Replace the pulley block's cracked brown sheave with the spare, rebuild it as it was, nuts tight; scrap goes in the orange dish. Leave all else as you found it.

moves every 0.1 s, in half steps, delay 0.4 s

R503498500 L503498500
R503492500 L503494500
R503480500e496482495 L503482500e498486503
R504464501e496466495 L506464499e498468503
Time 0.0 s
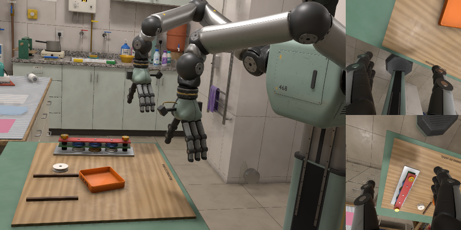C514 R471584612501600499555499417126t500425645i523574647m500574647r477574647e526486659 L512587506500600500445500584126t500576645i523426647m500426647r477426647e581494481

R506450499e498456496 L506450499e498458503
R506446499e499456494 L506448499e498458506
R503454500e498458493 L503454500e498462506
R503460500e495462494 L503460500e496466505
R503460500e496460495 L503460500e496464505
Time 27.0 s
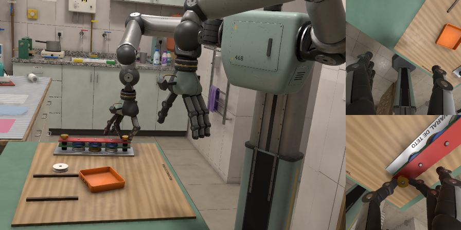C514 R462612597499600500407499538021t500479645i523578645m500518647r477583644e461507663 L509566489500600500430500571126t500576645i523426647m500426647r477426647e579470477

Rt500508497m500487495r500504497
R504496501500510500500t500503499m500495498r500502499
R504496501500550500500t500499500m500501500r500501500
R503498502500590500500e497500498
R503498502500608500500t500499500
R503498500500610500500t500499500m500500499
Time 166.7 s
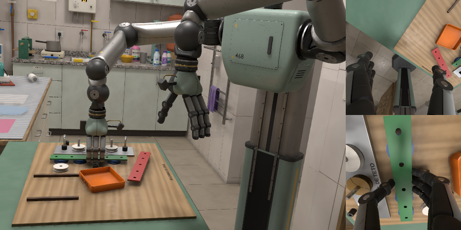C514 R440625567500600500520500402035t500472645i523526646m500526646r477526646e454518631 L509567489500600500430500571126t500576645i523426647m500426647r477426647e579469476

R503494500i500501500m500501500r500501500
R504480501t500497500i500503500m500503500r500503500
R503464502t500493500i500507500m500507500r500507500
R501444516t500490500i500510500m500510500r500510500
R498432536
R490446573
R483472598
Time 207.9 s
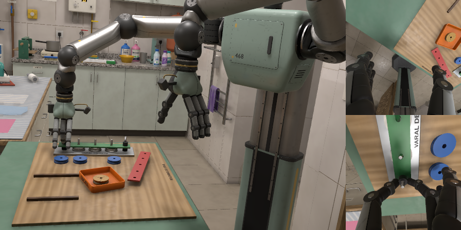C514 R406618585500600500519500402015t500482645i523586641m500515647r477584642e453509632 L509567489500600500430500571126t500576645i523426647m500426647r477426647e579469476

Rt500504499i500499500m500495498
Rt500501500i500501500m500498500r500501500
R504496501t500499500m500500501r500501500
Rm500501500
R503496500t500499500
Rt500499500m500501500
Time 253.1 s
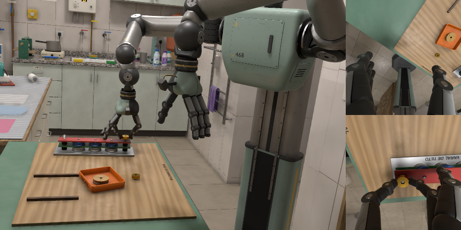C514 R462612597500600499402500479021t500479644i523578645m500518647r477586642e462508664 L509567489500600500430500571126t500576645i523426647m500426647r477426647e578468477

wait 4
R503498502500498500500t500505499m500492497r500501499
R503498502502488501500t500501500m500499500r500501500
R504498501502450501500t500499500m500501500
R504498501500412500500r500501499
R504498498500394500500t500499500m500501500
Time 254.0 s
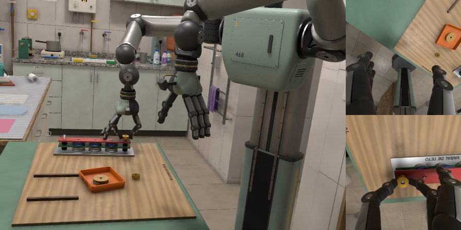C514 R462612596500600499402500479021t500479644i523578645m500518647r477587642e462508664 L509567489500600500430500571126t500576645i523426647m500426647r477426647e578468477

R504498498500390500500t500498500i500502499m500501500
R504498498502388501500t500497500m500502500r500499501e494494488
R504498501502388501500m500502499
R504498501500388500500t500499499r500499501
R504500501500390500500t500501500i500511494m500502500r500509494
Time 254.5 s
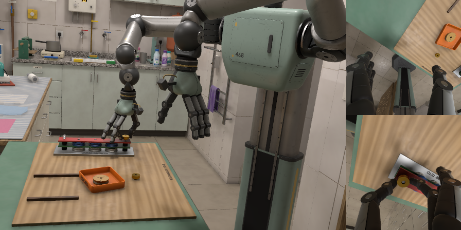C514 R462612596500600499436499423026t500477645i523578645m500521647r477586642e462508664 L509567489500600500430500571126t500576645i523426647m500426647r477426647e578468477

R503498500500390500500t500501500i500513493m500501500r500510493e496496492
R503498500500390500500t500500501i500515491r500508494
R503498500500390500500i500513491r500509492
R504498501500390500500t500499500i500510492
R504498501500390500500r500509493e496494495
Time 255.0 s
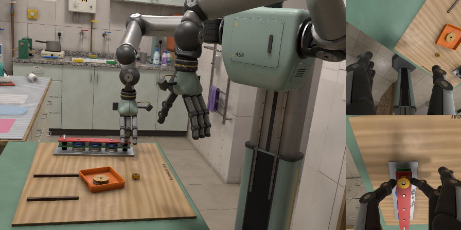C514 R463612597500600500534500406030t500475644i523584642m500523646r477589640e462508663 L509567489500600500430500571126t500576645i523426647m500426647r477426647e578468476

R503498502500388500500i500503497r500507494
R502498501499388502500i500504496r500506495
R502498501499390502500i500503498
R502498501502388501500r500504496e495494494
R503498502502388501500i500504496
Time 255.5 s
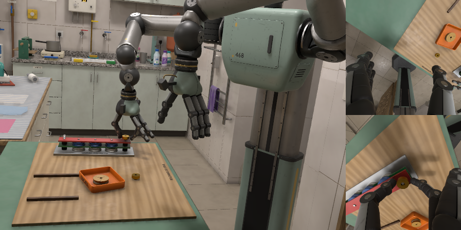C514 R463612597500600500598499482031t500475645i523599633m500523647r477597634e461507663 L509567489500600500430500571126t500576645i523426647m500426647r477426647e578469477

R503498500500388500500i500502498
R504498501500390500500
R502498501500390500500r500502498e496494495
R502498501500388500500
R500498500499388502500
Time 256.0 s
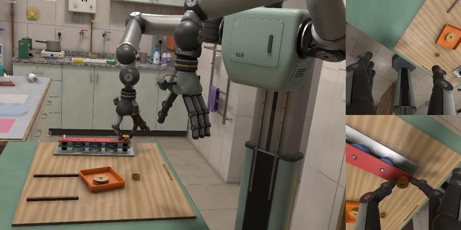C514 R462612597500600500565500576031t500475645i523601630m500523647r477599632e461506663 L509567489500600500430500571126t500576645i523426647m500426647r477426647e578468477

R503498500499388502500r500502498e496494495
R503498500500390500500
R501498498500388500500
R503498500500388500500
R503498500500396500500
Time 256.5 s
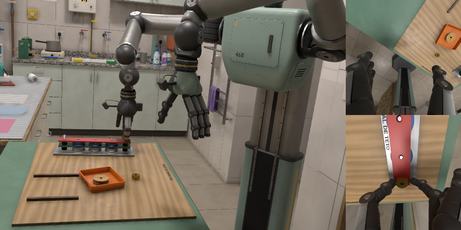C514 R462612597500600500468500595031t500474645i523602629m500523647r477597634e461506663 L509567489500600500430500571126t500576645i523426647m500426647r477426647e578468477

R503498500500434500500
hold
hold
hold
R503498500499504502500t500503500m500497500r500507494
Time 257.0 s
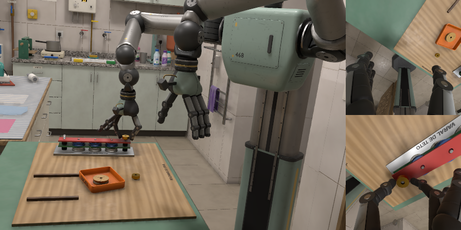C514 R462612597500600500403500525031t500474645i523602629m500523647r477596635e461505662 L509567489500600500430500571126t500576645i523426647m500426647r477426647e578468477

R503498500499514502500t500505500m500495500
R504498501500554500500e495496494
R504498501500596500500t500505500m500495500
R503498500500616500500t500499500m500495500
R504498501500620500500t500503499m500495498r500501499
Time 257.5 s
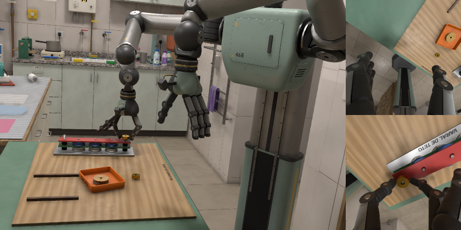C514 R462612597500600499403500524029t500475645i523602629m500522646r477598634e461505662 L509567489500600500430500571126t500576645i523426647m500426647r477426647e578468477

R504498501500620500500t500507498i500496504m500490496r500499501e496500495
R504498501500620500500t500512496i500494505m500485494r500495504
R503498500500620500500i500494505r500493506
R504498501500618500500t500512496i500494505m500485494r500492506
R504498501500620500500i500494505r500494505
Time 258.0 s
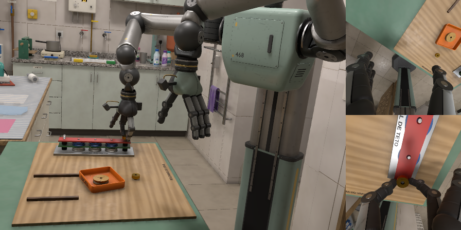C514 R462612597500600500460500592023t500477645i523602629m500518647r477601631e461506663 L509567489500600500430500571126t500576645i523426647m500426647r477426647e578468477

R504498501500622500500i500493505r500494504e496500495
R503498502500620500500r500494504
R503498502500618500500
R504498501500622500500i500496503r500496503
R503498502500620500500i500495503e496498495
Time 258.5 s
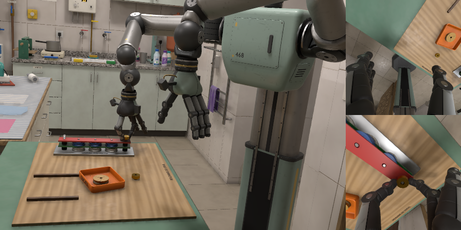C514 R463612597500600500566501575021t500478645i523594636m500517646r477592638e461507663 L509567489500600500430500571126t500576645i523426647m500426647r477426647e578468477

R503498502500620500500
R503496502501620498500i500499500r500502499
R503498502501618498500i500499500
R503498502500620500500i500498501
R504498501500620500500i500496502e498502496
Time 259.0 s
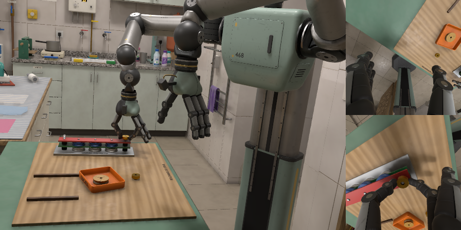C514 R463612596499600499596500474021t500479645i523586642m500517646r477586642e461507663 L509567489500600500430500571126t500576645i523426647m500426647r477426647e578468477

R504498501500620500500
R504496501500620500500
R504496501500620500500i500497501e498502499
R503498502500620500500
R504496501500620500500
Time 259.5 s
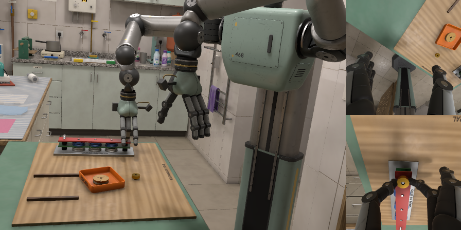C514 R462613596500600500519500402021t500479645i523583643m500518646r477587641e461508663 L509566489500600500430500571126t500576645i523426647m500426647r477426647e578468476

R504496501500620500500i500498501e498500499
R504498501500612500500
R504498501499570502500
hold
R503496500500504500500
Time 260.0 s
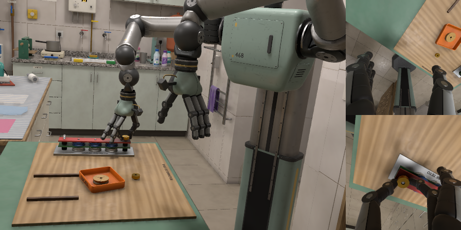C514 R462613596500600500420500440021t500479645i523579644m500518646r477587641e462509663 L509567489500600500430500571126t500576645i523426647m500426647r477426647e578468477

hold
hold
R503498500500498500500t500508497m500488496
R503496500500488500500t500503499m500496499r500501500
R503496500500452500500t500499500m500501500
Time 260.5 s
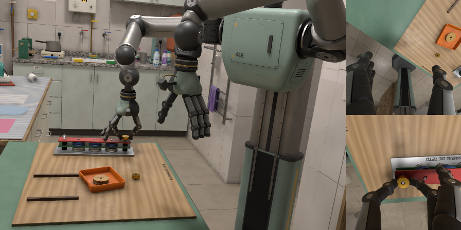C514 R462613597500600500402500479021t500479645i523578645m500518646r477587641e462509664 L509567489500600500430500571126t500576645i523426647m500426647r477426647e578468477

R504498498500412500500e496496492
R504498498500392500500t500499500m500501500
R503498500500388500500t500499500r500499501
R503498500500388500500t500498500m500502500e496496495
R503498500499390502500t500498500
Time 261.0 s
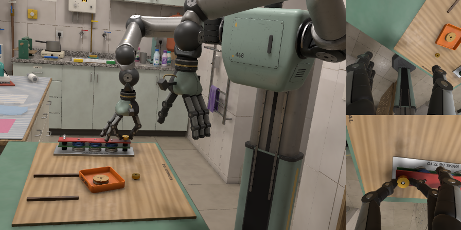C514 R462612596500600500410500456023t500478645i523578645m500520647r477587641e462509663 L509567489500600500430500571126t500576645i523426647m500426647r477426647e578469477

R503498500499388502500i500507496r500504497
R504498501502390501500i500508496r500505496
R504498501502390501500e496496492
R504498501500390500500i500511494m500501500r500505497
R503498500500388500500i500513492r500511492
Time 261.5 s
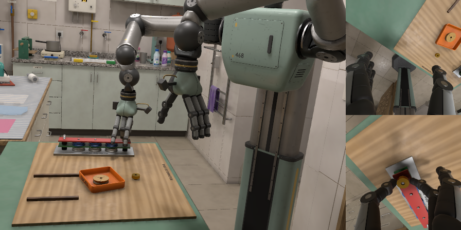C514 R462613596500600499493499400028t500476645i523578645m500522647r477587641e461508663 L509567489500600500430500571126t500576645i523426647m500426647r477426647e578469477

R504498501500388500500i500513491e496492495
R504496501500388500500i500509493r500507495
R503498502500388500500i500505496r500504496
R503500502502388501500i500504496r500504496
R503498502500390500500r500505495
